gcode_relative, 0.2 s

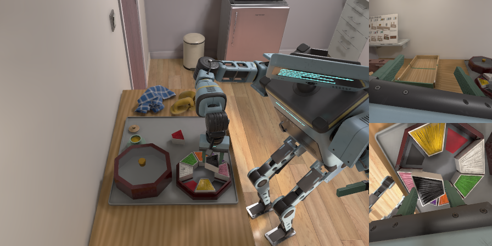R 519 -28 101, 0 0 -100, 84 -54 0, 56. L 430 453 388, 97 -25 -7, -26 -92 -30, 110. Base. Camera 954 577 970, -34 -66 -67, -89 45 0

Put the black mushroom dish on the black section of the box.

T1 G91 G1 X2.7 Y12.9 Z-1.5 A0.4 B-0.1 C-8.0 S50.6
